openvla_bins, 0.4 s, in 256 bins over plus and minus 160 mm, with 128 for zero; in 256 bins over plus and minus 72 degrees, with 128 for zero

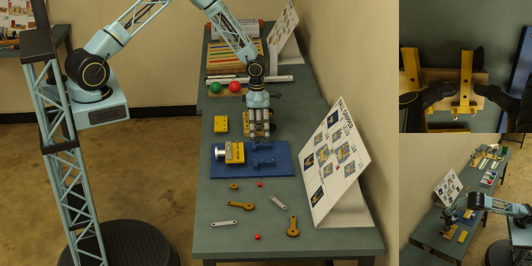R 257 -31 2110, 8 88 47, -4 47 -88, 28, tips 0 -26 156, 30 123 159, 0 25 160, -30 123 159. Camera 1113, -7 -85 -52

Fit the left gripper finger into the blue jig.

128 128 127 128 128 128 38 128 131 128 128 128 128 128 124 128 128 128 128
